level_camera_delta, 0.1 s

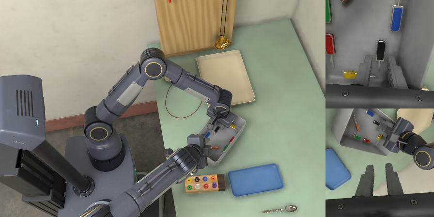R 51 1159 463, 38 74 55, -7 -57 82, 18. L 122 1390 643, 0 100 0, -78 0 62, 24. Camera 2193, -8 88 47, 100 9 0

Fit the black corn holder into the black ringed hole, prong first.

R500500500 L500505500
